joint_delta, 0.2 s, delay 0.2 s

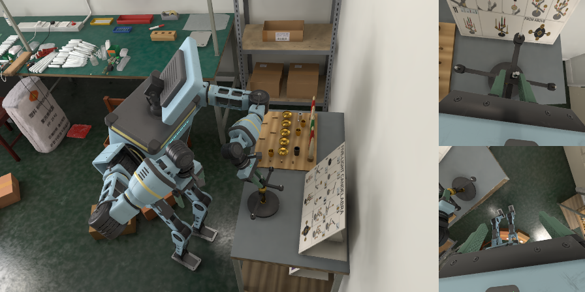R joints 142 51 -83 110 -60 111 -108, 390 -246 413, 0 0 -100, -10 -99 0, 110. L joints 106 21 -90 112 -130 95 -83, 515 49 176, 57 7 -82, 13 -99 0, 27. Torso joints 444. Base. Camera 950 -772 1445, -41 54 -73, 86 49 -12

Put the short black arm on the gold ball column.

L489499489496485492507485
